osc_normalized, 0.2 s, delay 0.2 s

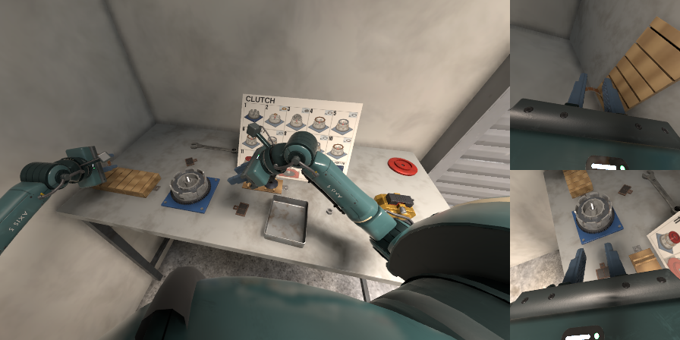R 464 -96 166, 50 58 -65, 76 -65 1, 33. L 712 283 122, 82 -21 -53, -54 2 -84, 27. Base. Head -19 44. Camera 107 -27 534, 68 -24 -69, -33 -94 0

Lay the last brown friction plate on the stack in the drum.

[0.000, 0.000, 0.000, 0.000, 0.000, 0.000, 0.40, 0.040, 0.133, 0.013, 0.123, -0.122, 0.022, 0.51, 0.000, 0.000, 0.000, 0.000, 0.000]
